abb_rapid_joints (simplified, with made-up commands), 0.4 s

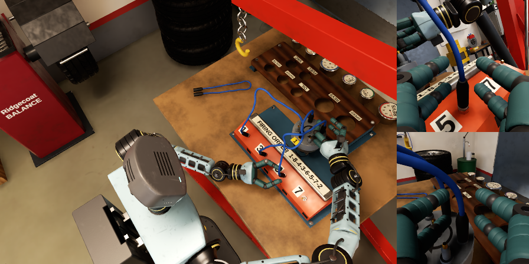R joints 93 34 -114 73 38 26 145, 670 -30 225, 50 86 -11, 87 -50 1, 28, tips 18 -23 131, 19 22 131, -19 22 131, -19 -23 131. L joints 10 31 -57 111 -114 -19 -154, 450 -48 125, 68 -70 22, -60 -70 -37, 29, tips 18 22 131, 19 -23 131, -19 -22 131, -19 22 131. Torso joints 659. Base. Camera 81 -326 1215, 19 48 -86, 83 -55 -12
T_ROB_R: MoveAbsJ [93.4,34.4,-113.7,73.5,38.1,26.3,145.4], v10, fine, tool0;
T_ROB_R: g_MoveTo 28.4;
T_ROB_R: Set_thumb [18.3,-22.6,131.1];
T_ROB_R: Set_index [18.6,22.0,131.3];
T_ROB_R: Set_middle [-18.6,22.2,131.1];
T_ROB_R: Set_ring [-18.6,-22.7,131.4];
T_ROB_L: MoveAbsJ [9.9,31.4,-56.5,110.6,-114.2,-18.5,-154.4], v10, fine, tool0;
T_ROB_L: g_MoveTo 29.3;
T_ROB_L: Set_thumb [18.2,22.3,131.5];
T_ROB_L: Set_index [18.6,-23.1,131.4];
T_ROB_L: Set_middle [-18.6,-22.1,131.3];
T_ROB_L: Set_ring [-18.6,22.3,131.2];
Set_torso [658.5];
Set_base [0.0,0.0,0.0];

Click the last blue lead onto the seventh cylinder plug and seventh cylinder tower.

T_ROB_R: MoveAbsJ [94.6,41.0,-113.7,80.4,37.6,26.2,144.2], v80, fine, tool0;
T_ROB_R: g_MoveTo 30.1;
T_ROB_R: Set_thumb [18.3,-23.6,131.1];
T_ROB_R: Set_index [18.6,23.0,131.3];
T_ROB_R: Set_middle [-18.6,23.2,131.1];
T_ROB_R: Set_ring [-18.6,-23.7,131.4];
T_ROB_L: MoveAbsJ [6.5,37.8,-55.8,116.2,-113.9,-19.2,-153.9], v80, fine, tool0;
T_ROB_L: g_MoveTo 30.2;
T_ROB_L: Set_thumb [18.2,23.3,131.5];
T_ROB_L: Set_index [18.6,-23.1,130.4];
T_ROB_L: Set_middle [-18.6,-23.1,131.3];
T_ROB_L: Set_ring [-18.6,23.4,131.2];
Set_base [-0.1,-0.1,0.0];
